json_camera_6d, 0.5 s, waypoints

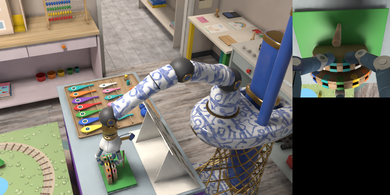R -146 269 1349, -1 78 62, -20 61 -77, 37, tips 0 -20 143, 17 5 142, -37 19 148. Base. Camera 1140, 2 -78 -62
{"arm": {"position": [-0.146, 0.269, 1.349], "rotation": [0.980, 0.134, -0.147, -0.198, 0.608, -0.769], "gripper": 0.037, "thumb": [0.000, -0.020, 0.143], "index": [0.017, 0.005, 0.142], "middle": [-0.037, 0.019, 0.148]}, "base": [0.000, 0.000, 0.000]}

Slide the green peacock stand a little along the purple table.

{"arm": {"position": [-0.146, 0.259, 1.341], "rotation": [0.980, 0.138, -0.143, -0.197, 0.607, -0.770], "gripper": 0.000, "thumb": [0.000, -0.004, 0.137], "index": [-0.004, -0.003, 0.131], "middle": [0.003, -0.002, 0.130]}, "base": [0.000, 0.000, 0.000]}
